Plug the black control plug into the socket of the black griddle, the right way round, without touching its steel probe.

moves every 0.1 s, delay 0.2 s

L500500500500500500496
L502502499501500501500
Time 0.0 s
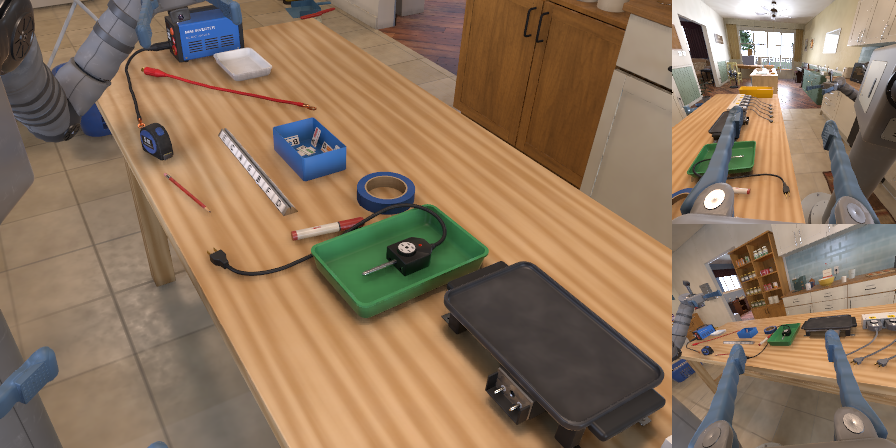C537 R456606328558507581580509441124e343638280 L449580475537507407408513464124e371634509

L506505498503499501493
L514512495506498503500
L522519492510497505500
L531527489514495508496
L538533487517494510492
L542537486518491511500
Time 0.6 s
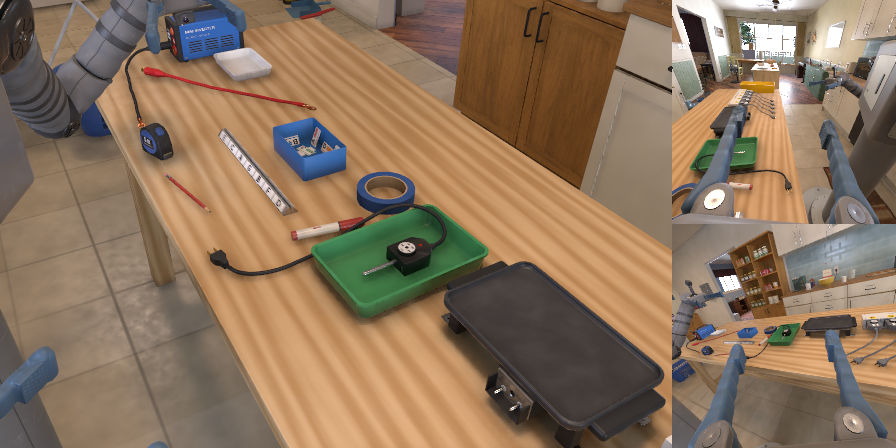C537 R456606328558507581580509441124e343638280 L452583473538512408408512463117e371632511

L543539486518489511497
L543538487517486511500
L542537487516484510500
L542535488514483510500
L541534488512481510495
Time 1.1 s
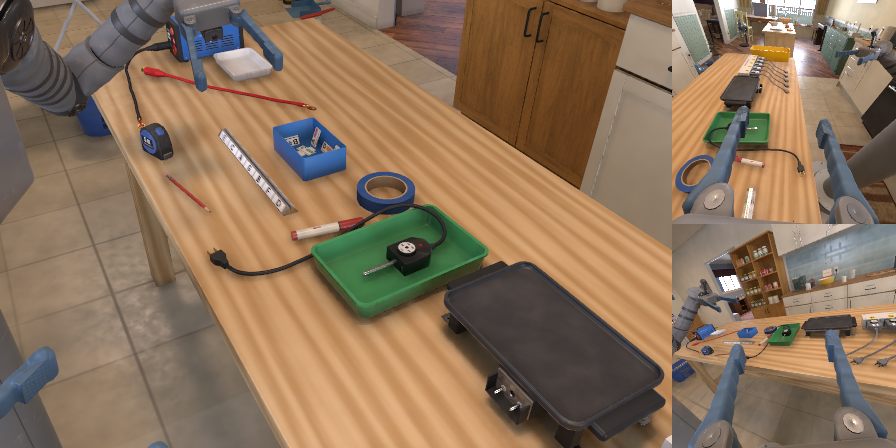C537 R456606328558507581580509441124e343638280 L469597468544539419411508455106e375624519

L539532488511480510500e521486511
L538531489510479509497
L536530489508478509500
L535528490507478508500
L534527491506477508500
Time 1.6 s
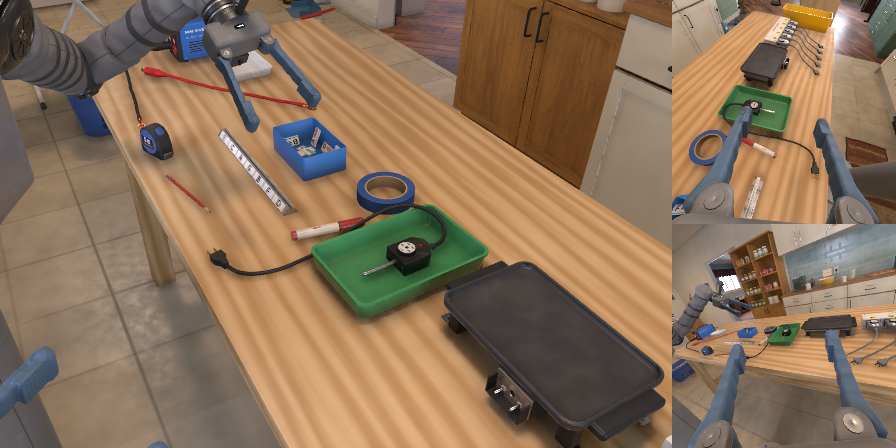C537 R456606328558507581580509441124e343638280 L485610463554558439423505436098e382617524

L533526491505477508496
L531525491504476507500e542487503
L530525492503476507500
L529524492502476506500
L529523493502476506495
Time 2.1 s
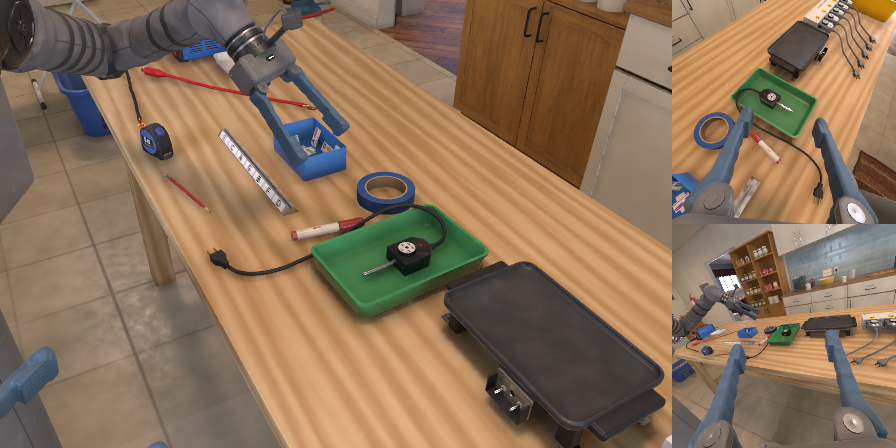C537 R456606328558507581580509441124e343638280 L498622459561570462445503416094e396610528

L526520492501478505500e546503486
L522516492501480504500e542489492
L519514492501483503500e539466502
L517513493501484502500e538450508
L515513496500485502500e536442508
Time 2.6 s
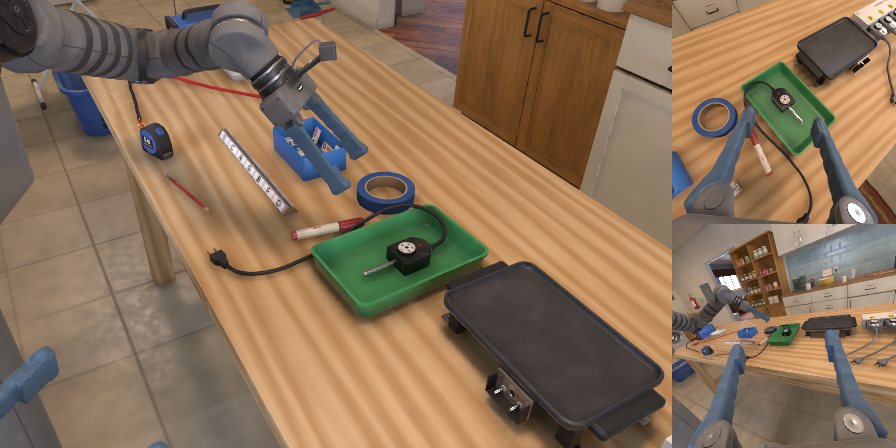C537 R456606328558507581580509441124e343638280 L509631456563576484474501403089e414611524

L513513498499486503500e534444504
L512513499499486503497e533446499
L513513498499486503500e537448492
L515514498500484503500e540450486
L516514498500482502500e542455480
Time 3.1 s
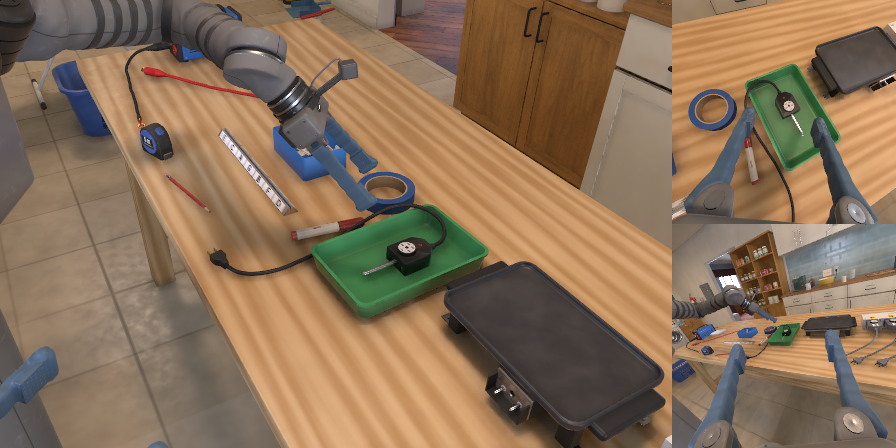C537 R456606328558507581580509441124e343638280 L516636453563578497495501400089e430591525

L518516497500480502500e544462473
L519516496500478502496e544472467
L520517496500476502500e543482463
L520517495499476502500e540491462
L518516494499478501500e535493463
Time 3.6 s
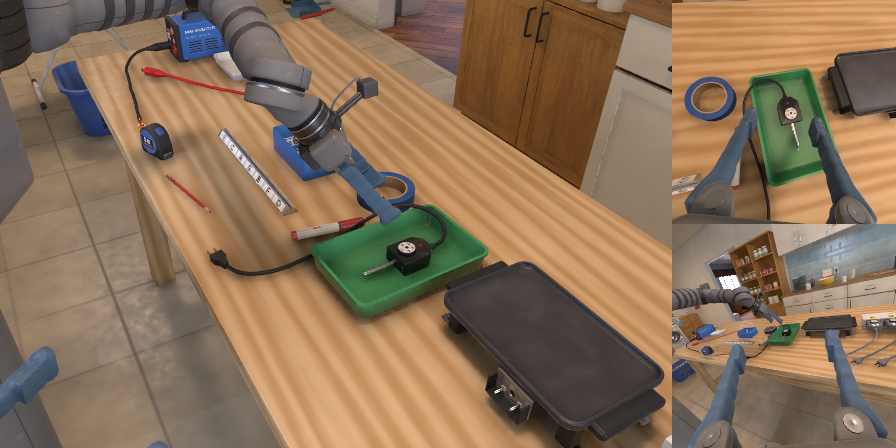C537 R456606328558507581580509441124e343638280 L523642452559580514523500403082e450573514

L516514494499481501500e529493467
L512510495500486501500e522493473
L508506497500490501500e515493481
L504504499
hold
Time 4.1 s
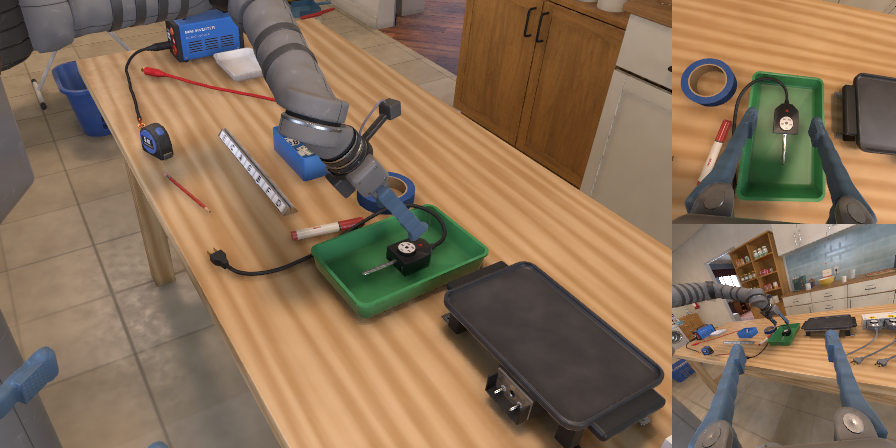C537 R456606328558507581580509441124e343638280 L530648450552581527547500412082e460570504

hold
hold
L501505500
L502511499e503500495
L504520499e506502492
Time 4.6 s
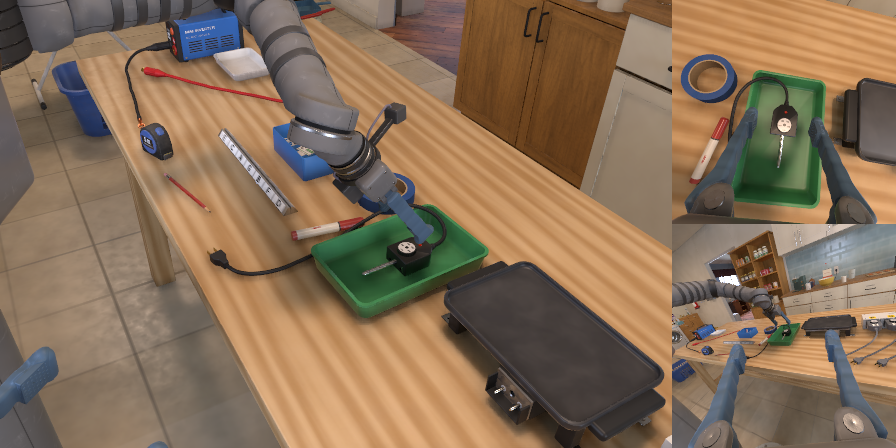C537 R456606328558507581580509441124e343638280 L531649450550581530551500414082e462569501

L506528499e507507490
L507534500500499500500e506514490
L507537501
L506533502
L505527502
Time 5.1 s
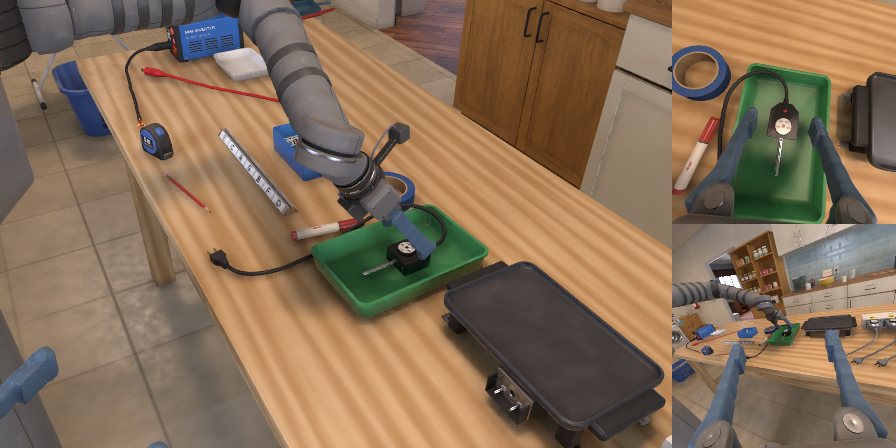C537 R456606328558507581580509441124e343638280 L533658450550581530552500414082e464571498

L504519502
L503513501
L502507501
hold
hold
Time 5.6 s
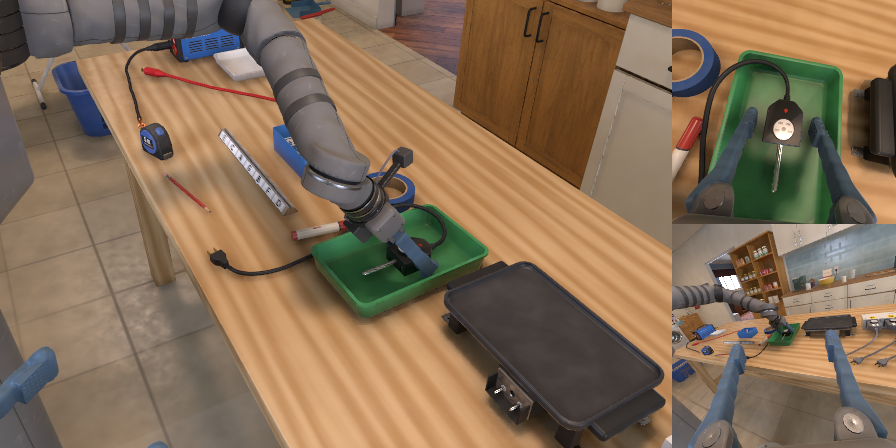C537 R456606328558507581580509441124e343638280 L535667450550581530552500414082e465578496

L500501500500500500460
L499500500500500500460
L500500500500500500460
hold
L500500500500500500460
L500500500500500500490
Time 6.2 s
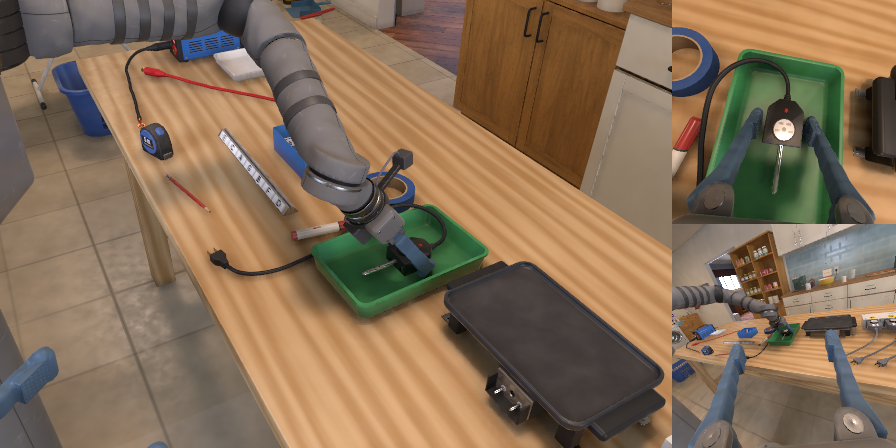C537 R456606328558507581580509441124e343638280 L535668450550581530552500414054e465578496

L500500500500500500490
L500500500500500500490
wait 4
L500495498
L501487495
L501474489e504481496
L500463483e508468491
L496453475e509461487
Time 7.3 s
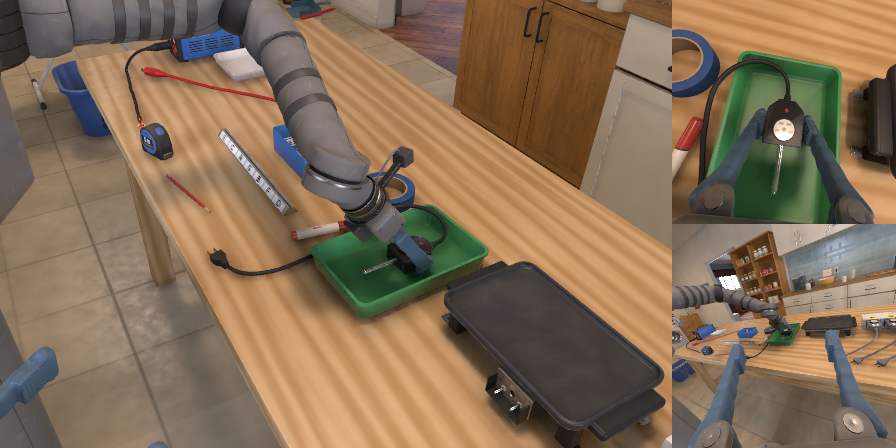C537 R456606328558507581580509441124e343638280 L535666450550581530552500414054e465578496

L492449468500501500500e510461483
L488452459500502500500
L485460451501503500500
L482470442501504500500
L481479436501505500500
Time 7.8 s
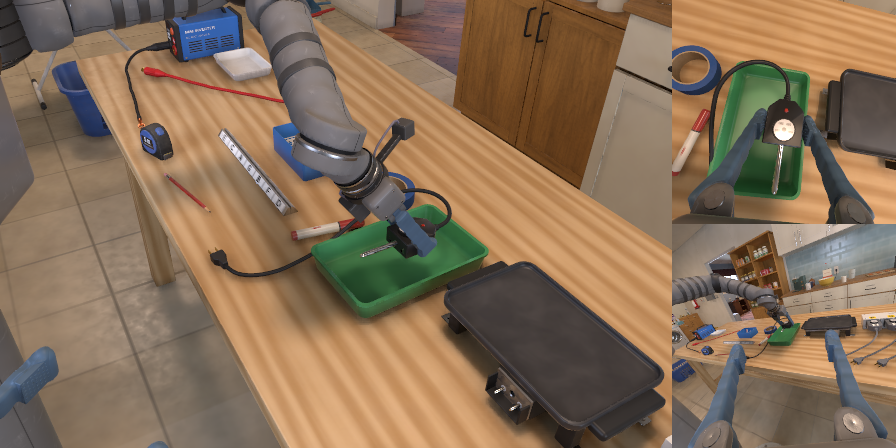C537 R456606328558507581580509441124e343638280 L532648438551581529550499414054e468565491

L481487432500506501500e517481449
L482492431500508501500e516483446
L485495430500510500500e514488446
L486497429499512500500e511496449
L489498430499514500500
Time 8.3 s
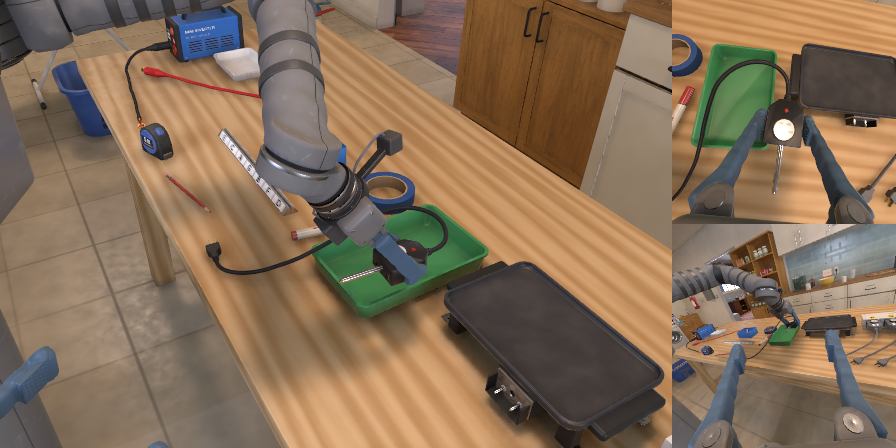C537 R456606328558507581580509441124e343638280 L525641412553581526543500410054e475557473

L491499432499517500500
L494499436500520500500
L496500441500522500500
L497501447499523500500
L498502454499524500500
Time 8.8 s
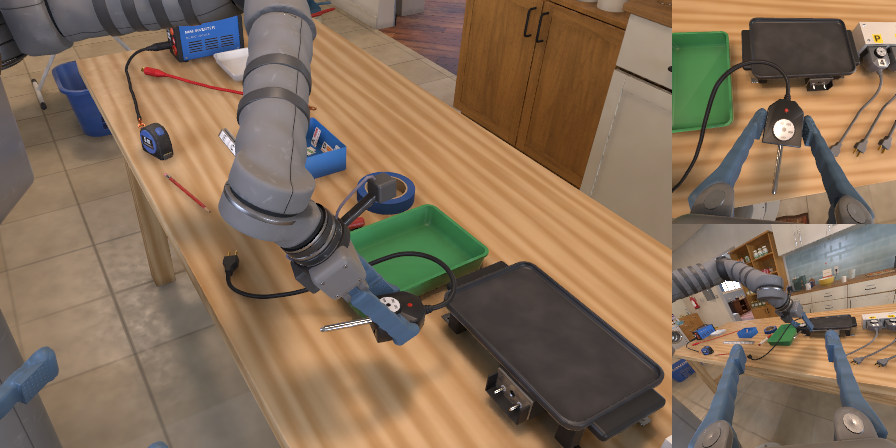C537 R456606328558507581580509441124e343638280 L521640385557581514523501403054e479557455

L498505464499525500500
L498508474499526500500
L497511484499526500500
L497513491499525500500
L496514495500525500500
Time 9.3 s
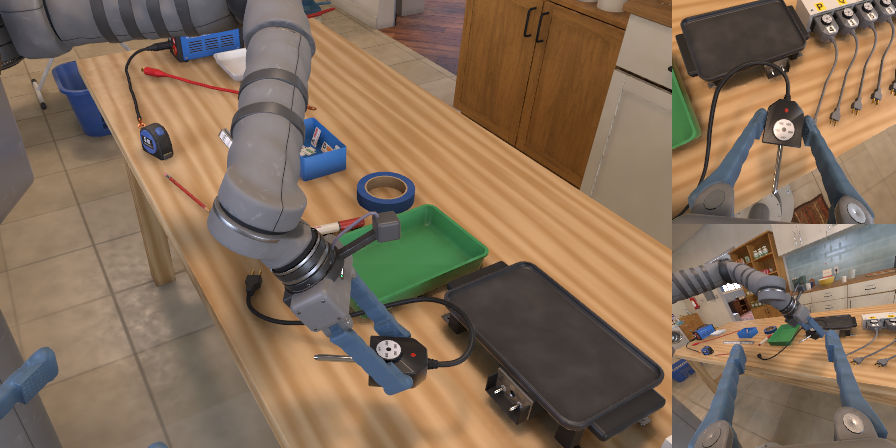C537 R456606328558507581580509441124e343638280 L521642369558581494490500401054e479560451

L495516497500525500500
L495518498500525500500
L495520500499525500500e496513527
L494524501499525500500
L493526502499525500500
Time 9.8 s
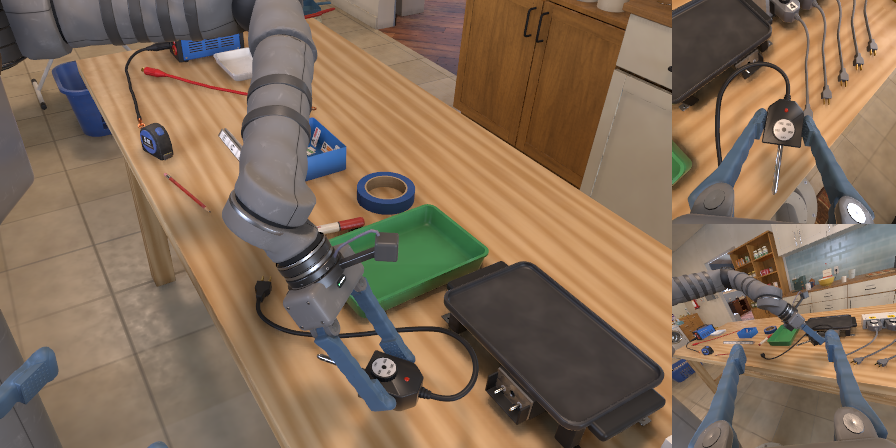C537 R456606328558507581580509441124e343638280 L519649367553581475456500410054e479565460

L492528503500525500500
L491529504500525500500
L492528504500523500500e495518517
L493527503499520500500e495517513
L495524502499514500500e497514508
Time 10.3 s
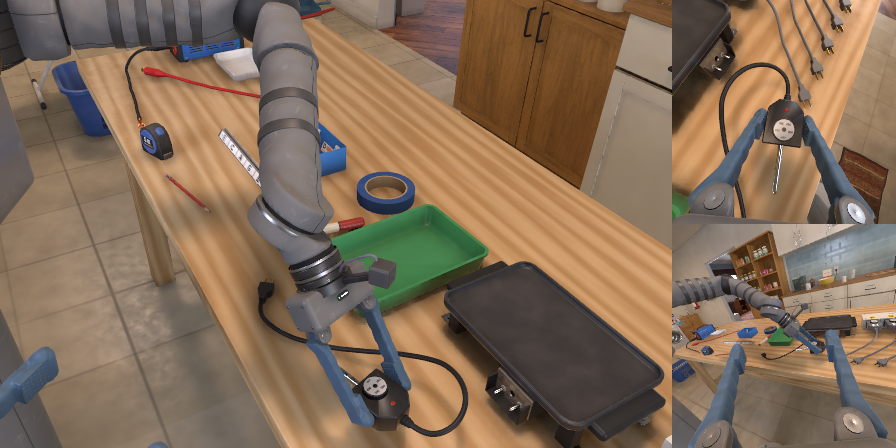C537 R456606328558507581580509441124e343638280 L516660368541581458428500430054e477571469

L496521502499510500500
L498515501
L499510500500503500522
hold
L500502500
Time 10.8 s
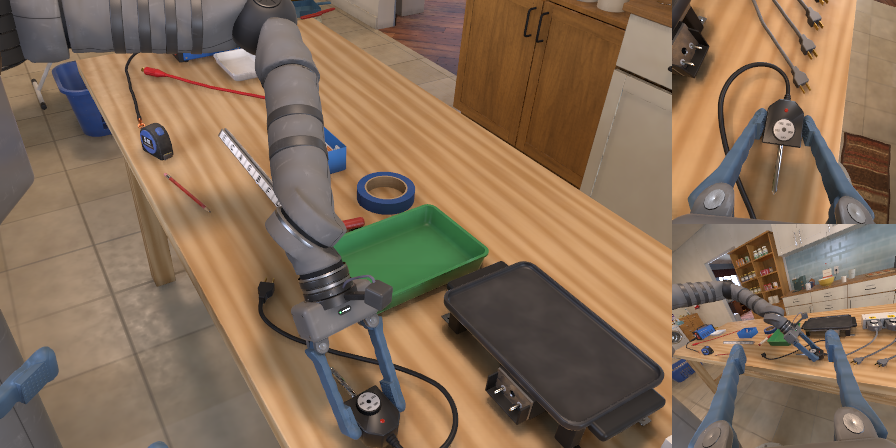C537 R456606328558507581580509441124e343638280 L514668369533581451417499444054e476577473

hold
hold
hold
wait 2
R503502502499498500496 L498495502
R507505504497496500492 L496489505
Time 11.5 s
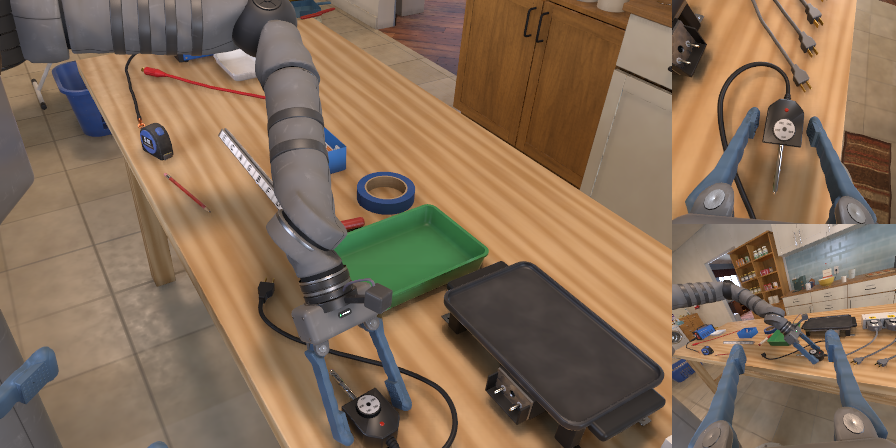C537 R456606328558507581580509441124e343638280 L514669369533581451417500444076e475578472

R513509508495493500500 L493478511
R520514512492490499489 L490468516
R526518516489486499500 L486457522e491467528
R531521519488483499496 L483450525e488461531
R534523520486481499500 L481445528e484457533
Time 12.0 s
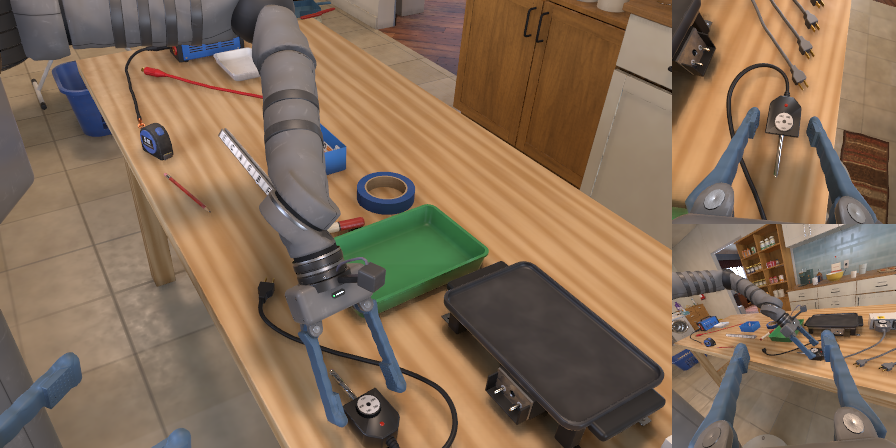C537 R460609331552511585585505448113e349637275 L512662372533581451417500444076e475574476

R535524521486481499496 L481444529e481458534
R535525520485481499500 L480443529e478458534
R534525519485482499496 L480444528
R534525519485482499500 L481447526
R535525519485481499496 L484454523
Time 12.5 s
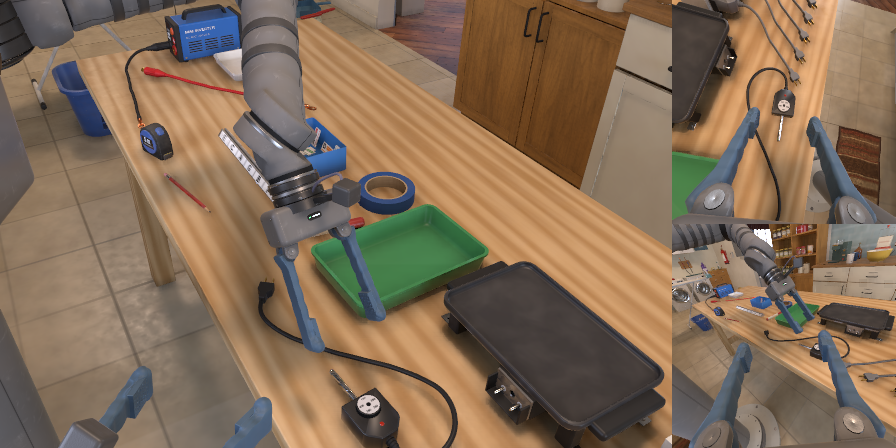C537 R473618340528527592596496472101e377631259 L505640383533581451417500444076e468558490

R535525519485481499500 L488464518
R535525519485481499496 L491475513
R535524519485481498500 L495486507
R535524519485481498497
R536524520485481498500 L499498501
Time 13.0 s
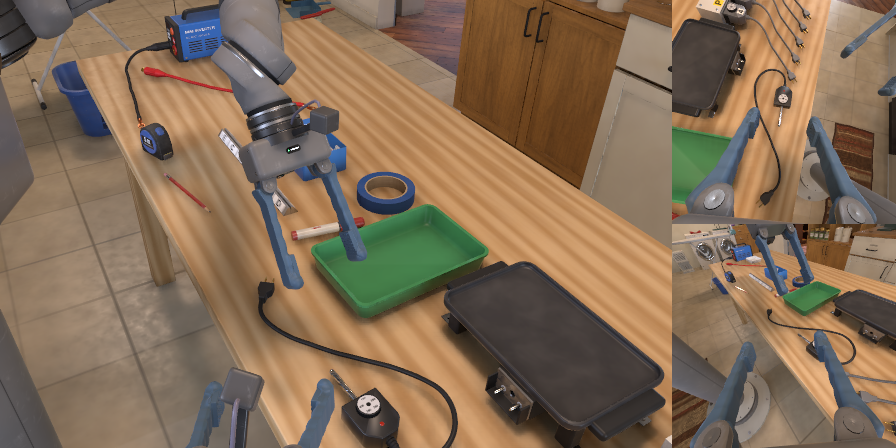C537 R487628347504544589600492500093e408624257 L499624391533581451417500444076e459548500

R536524519485481499496
R536524519485482499500
R536524519485482498496
R535524519485481498500
R535523519486481498500
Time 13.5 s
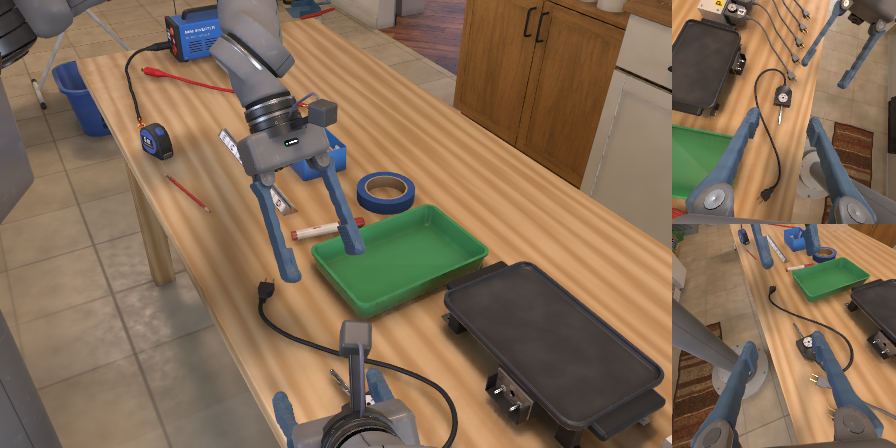C537 R502638355482561577596493528082e437615268 L499623392533581451417500444076e458547501

R533521517486483498500
R529519514488485498500
R523514511490488498500
R516510507493492499500
R509506504495496499500
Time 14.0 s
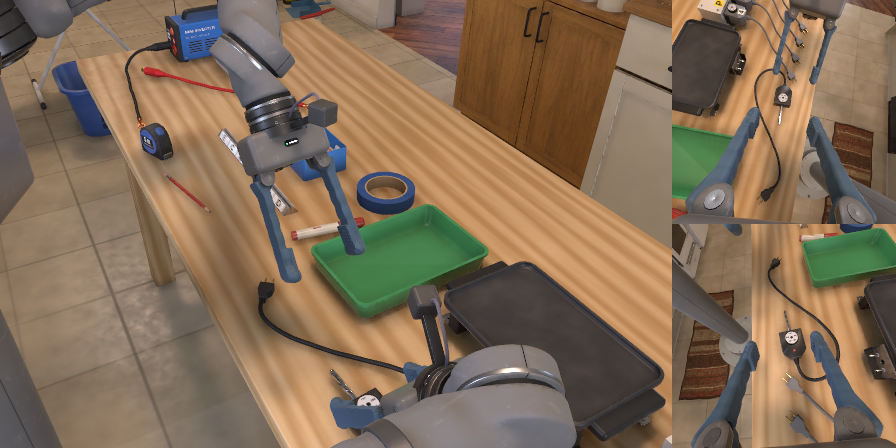C537 R514647362466573559586498551082e459602287 L499623392533581451417500444076e458547501

hold
R502501501
hold
hold
R500500500
